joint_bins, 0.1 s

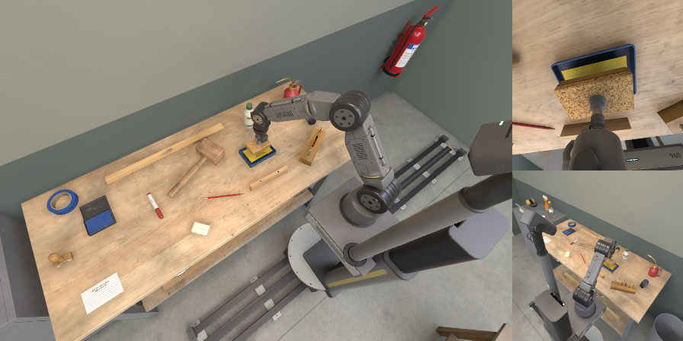R joints -10 38 12 91 -9 51 25, 559 165 86, 0 0 -100, 0 -100 0, 0. Torso joints 527. Base. Camera 44 606 992, 38 -33 -86, -57 -82 6

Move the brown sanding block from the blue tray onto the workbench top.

128 126 128 128 128 130 128 0 128 128 128 128
